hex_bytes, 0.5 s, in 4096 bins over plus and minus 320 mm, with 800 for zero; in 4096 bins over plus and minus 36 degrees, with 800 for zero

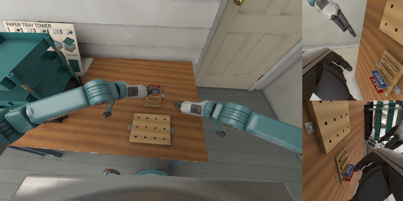R 162 484 304, 7 71 70, -100 0 10, 57, tips 15 -2 124, 15 96 125, 6 44 74. L -50 439 352, 2 71 71, -100 3 0, 57, tips 15 2 124, 15 -96 125, 6 -44 74. Base. Camera 590, 0 83 56, 100 0 0

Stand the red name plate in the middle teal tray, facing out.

7097128A37D87FD7D465C8008008008008008008008008007866B9A1A85B7FB8C1665800800800800800800800800800800800800
